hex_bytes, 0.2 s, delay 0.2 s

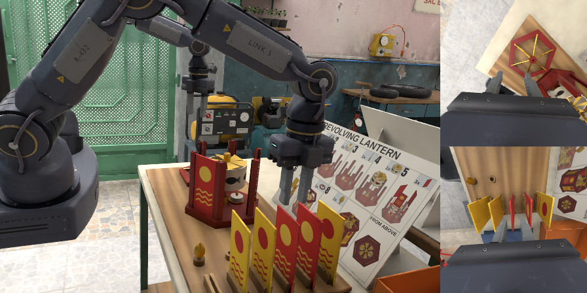R 161 283 588, 0 100 0, 94 0 34, 28. L -65 258 1158, 0 100 0, 79 0 -61, 48. Base. Camera 1251, 2 31 95, 100 -7 0

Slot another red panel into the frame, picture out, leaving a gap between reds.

80080580380380280FBEE800800800800800800911800800800
